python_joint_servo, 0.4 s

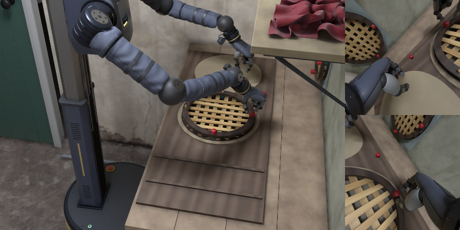R joints 55 13 -79 65 36 -46 37, 625 4 84, 0 0 -100, 90 44 0, 14, tips 15 26 124, 15 67 125, 7 44 66, -10 41 58, -22 41 53. L joints 24 41 -33 88 41 -53 9, 576 281 97, 0 0 -100, -96 27 0, 14, tips 15 -27 124, 15 -67 125, 6 -43 74, -10 -40 66, -21 -39 60. Torso joints 859. Base. Camera 541 -1525 1285, -12 76 -63, 99 15 -1
right.servo_j([0.958, 0.235, -1.379, 1.141, 0.634, -0.799, 0.642])
right.gripper.move(0.014)
right.move_thumb(0.015, 0.026, 0.124)
right.move_index(0.015, 0.067, 0.125)
right.move_middle(0.007, 0.044, 0.066)
right.move_ring(-0.010, 0.041, 0.058)
right.move_little(-0.022, 0.041, 0.053)
left.servo_j([0.416, 0.710, -0.580, 1.534, 0.714, -0.919, 0.156])
left.gripper.move(0.014)
left.move_thumb(0.015, -0.027, 0.124)
left.move_index(0.015, -0.067, 0.125)
left.move_middle(0.006, -0.043, 0.074)
left.move_ring(-0.010, -0.040, 0.066)
left.move_little(-0.021, -0.039, 0.060)
torso.move(0.859)
base.move(0.000, 0.000, 0.000)

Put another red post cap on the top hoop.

right.servo_j([0.902, 0.472, -1.347, 1.487, 0.530, -0.939, 0.827])
right.move_thumb(0.015, 0.027, 0.124)
right.move_index(0.015, 0.067, 0.126)
right.move_middle(0.006, 0.044, 0.070)
right.move_ring(-0.010, 0.040, 0.064)
right.move_little(-0.022, 0.040, 0.058)
left.servo_j([0.669, 0.469, -0.694, 1.104, 0.843, -0.839, -0.176])
left.move_thumb(0.015, -0.026, 0.125)
left.move_index(0.015, -0.068, 0.125)
left.move_middle(0.006, -0.043, 0.075)
torso.move(0.861)
